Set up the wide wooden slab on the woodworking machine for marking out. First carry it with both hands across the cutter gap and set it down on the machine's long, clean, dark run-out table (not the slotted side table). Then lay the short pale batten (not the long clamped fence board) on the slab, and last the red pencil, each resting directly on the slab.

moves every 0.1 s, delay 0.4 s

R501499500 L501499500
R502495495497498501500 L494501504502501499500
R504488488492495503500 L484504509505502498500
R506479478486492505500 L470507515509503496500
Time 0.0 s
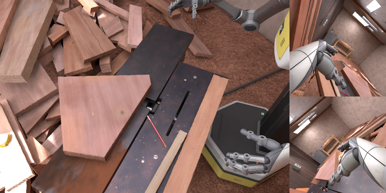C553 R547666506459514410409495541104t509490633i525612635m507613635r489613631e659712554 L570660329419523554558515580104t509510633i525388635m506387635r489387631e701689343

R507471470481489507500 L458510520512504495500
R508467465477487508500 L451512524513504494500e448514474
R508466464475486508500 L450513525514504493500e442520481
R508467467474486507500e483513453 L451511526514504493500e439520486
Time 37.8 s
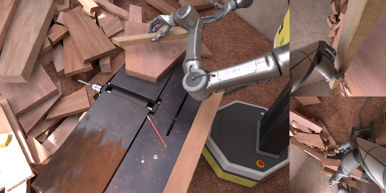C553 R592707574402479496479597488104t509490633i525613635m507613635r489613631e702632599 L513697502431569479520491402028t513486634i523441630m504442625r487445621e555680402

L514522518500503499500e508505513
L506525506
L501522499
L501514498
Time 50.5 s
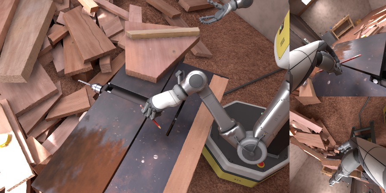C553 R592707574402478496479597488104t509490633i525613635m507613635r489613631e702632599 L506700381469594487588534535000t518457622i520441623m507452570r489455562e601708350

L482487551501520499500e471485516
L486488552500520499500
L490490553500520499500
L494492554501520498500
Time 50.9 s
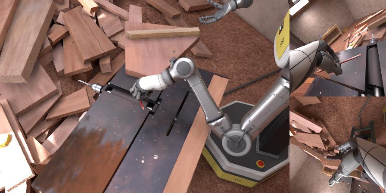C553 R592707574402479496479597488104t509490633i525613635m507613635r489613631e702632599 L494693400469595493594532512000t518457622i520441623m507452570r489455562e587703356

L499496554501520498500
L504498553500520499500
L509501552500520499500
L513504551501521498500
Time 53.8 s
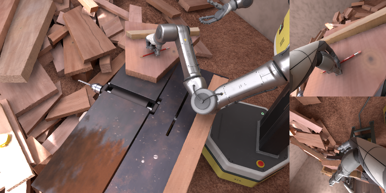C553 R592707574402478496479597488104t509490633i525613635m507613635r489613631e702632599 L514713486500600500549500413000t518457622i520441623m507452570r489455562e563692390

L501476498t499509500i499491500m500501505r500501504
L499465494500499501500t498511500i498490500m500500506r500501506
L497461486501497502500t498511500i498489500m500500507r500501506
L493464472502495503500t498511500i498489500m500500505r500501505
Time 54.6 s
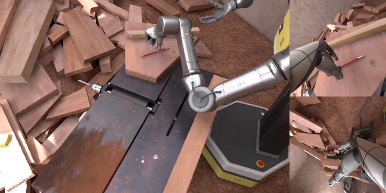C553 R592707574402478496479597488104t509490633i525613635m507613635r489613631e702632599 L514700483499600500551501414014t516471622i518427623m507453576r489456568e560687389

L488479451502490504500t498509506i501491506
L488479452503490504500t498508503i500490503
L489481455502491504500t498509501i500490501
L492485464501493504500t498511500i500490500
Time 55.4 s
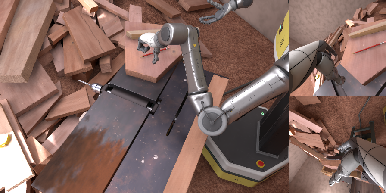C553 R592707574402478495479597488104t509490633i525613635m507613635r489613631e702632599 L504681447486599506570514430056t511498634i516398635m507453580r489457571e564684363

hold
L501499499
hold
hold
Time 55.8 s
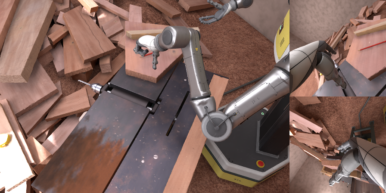C553 R592707574402478496479597488104t509490633i525613635m507613635r489613631e702632599 L502678440483598506572516433073t509510633i516388634m507453580r489457571e565683358

hold
hold
hold
hold
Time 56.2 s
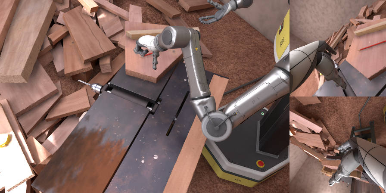C553 R592707574402478496479597488104t509490633i525613635m507613635r489613631e702632599 L502678440483598506572516433073t509510633i516389635m507453580r489457571e565683358

hold
hold
hold
hold
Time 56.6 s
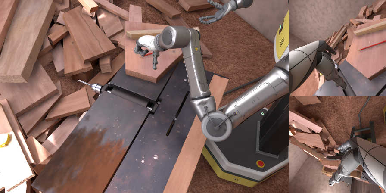C553 R592707574402478496479597488104t509490633i525613635m507613635r489613631e702632599 L502678440483598506572516433073t509510633i516389635m507453580r489457571e565683358

done
